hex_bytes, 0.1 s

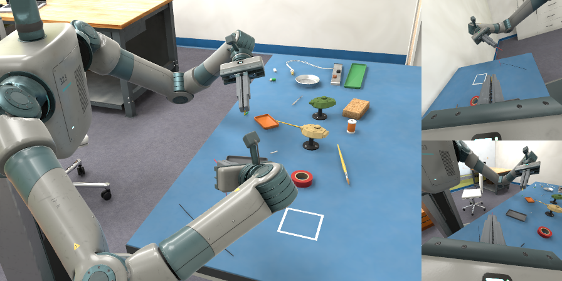R -2 594 871, -35 38 86, 94 15 31, 1. L 65 577 1144, -3 41 -91, -96 23 13, 3. Base. Camera 787, -3 51 86, 100 5 0

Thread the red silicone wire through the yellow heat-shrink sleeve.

80083374A7A782085DF6686F7888F880F81A854F64800800800
